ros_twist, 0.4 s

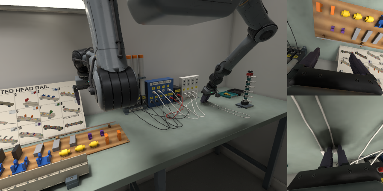R 367 -532 19, 43 -1 -90, 3 100 0, 20. L 314 290 203, 25 0 -97, 0 100 0, 94. Base. Camera -411 326 428, 87 -39 -31, -42 -91 -5

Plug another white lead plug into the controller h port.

right_twist: {linear: {x: 0.000, y: -0.001, z: 0.002}, angular: {x: 0.00, y: 0.00, z: 0.00}}
right_gripper: {position: 0.000}
left_twist: {linear: {x: 0.000, y: 0.000, z: 0.000}, angular: {x: 0.00, y: 0.00, z: 0.00}}
left_gripper: {position: 0.094}
cmd_vel: {linear: {x: 0.000, y: 0.000}, angular: {z: 0.000}}
